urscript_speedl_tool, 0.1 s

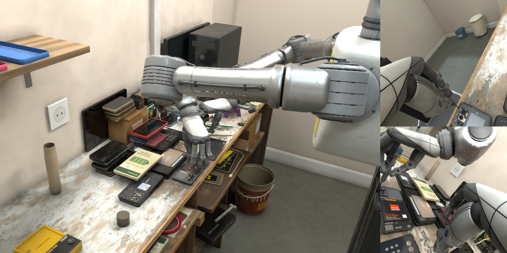R 73 622 1165, -40 91 -14, -86 -42 -29, 12, tips 16 31 122, 18 71 124, 7 47 80, -11 44 71. L 43 630 967, 2 99 -13, -46 13 88, 0, tips 17 -43 133, 26 -59 136, 6 -60 136, -11 -72 132. Camera 710, 2 46 89, 100 -5 0

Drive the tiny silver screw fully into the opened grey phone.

speedl(in_tool([0.000, 0.000, 0.000, 0.00, 0.00, 0.00]), a=5) # right
rq_move(226) # right
set_thumb([0.000, 0.000, 0.000]) # right
set_index([0.000, 0.000, 0.000]) # right
set_middle([0.000, 0.000, 0.000]) # right
set_ring([0.000, 0.000, 0.000]) # right
speedl(in_tool([-0.004, -0.005, 0.000, -0.03, 0.12, 1.04]), a=5) # left
rq_move(255) # left
set_thumb([0.000, 0.000, 0.000]) # left
set_index([0.000, 0.000, 0.000]) # left
set_middle([0.000, 0.000, 0.000]) # left
set_ring([0.000, 0.000, 0.000]) # left
